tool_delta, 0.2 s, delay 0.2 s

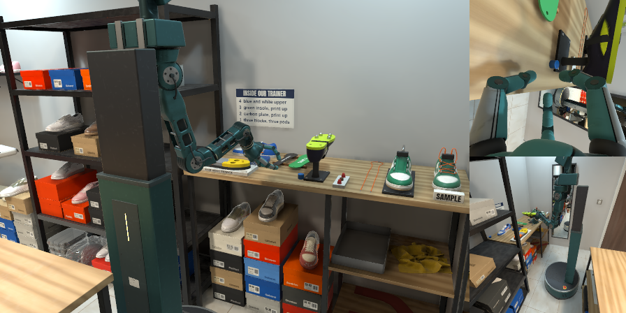R 166 484 1572, 81 58 11, 51 -59 -62, 45, tips 0 -31 153, 27 15 152, -26 15 152. Base. Camera 559, -1 27 96, 100 3 0

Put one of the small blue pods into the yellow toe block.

R517532576488485543501t500500500i500500500m500500500 B500500500
